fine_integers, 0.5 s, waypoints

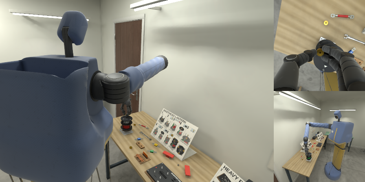R 783 -78 1028, 1 0 -100, -41 -91 0, 13, tips 0 -19 176, 15 17 177, -15 17 177. Base. Camera -627 -501 1780, 92 21 -32, 23 -97 3
78340,-7761,102835,-30671,6652,-141,1342,0,-1891,17638,1517,1728,17743,-1517,1674,17726,0,0,0

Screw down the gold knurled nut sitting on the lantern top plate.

78400,-7915,102841,-23792,20489,-63,19,0,-1140,17375,1517,1320,17592,-1517,1288,17582,-13,-21,-3
